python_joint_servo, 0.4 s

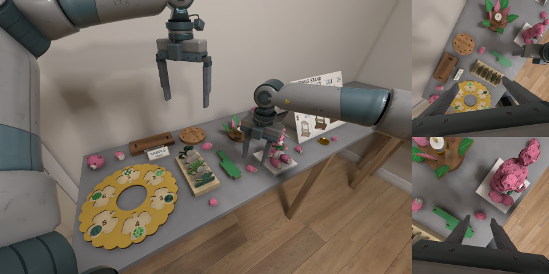R joints 101 9 -98 86 -79 85 -91, 610 40 67, 0 0 -100, -23 -97 0, 61. L joints 134 45 -111 99 -58 97 -130, 550 283 291, 0 0 -100, 0 -100 0, 128. Torso joints 577. Base. Camera 136 36 497, 74 32 -60, 39 -92 0
right.servo_j([1.767, 0.164, -1.706, 1.506, -1.374, 1.485, -1.592])
right.gripper.move(0.061)
left.servo_j([2.342, 0.781, -1.930, 1.723, -1.020, 1.700, -2.262])
left.gripper.move(0.128)
torso.move(0.577)
base.move(0.000, 0.000, 0.000)

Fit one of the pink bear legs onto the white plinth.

right.servo_j([1.754, 0.166, -1.713, 1.514, -1.390, 1.470, -1.587])
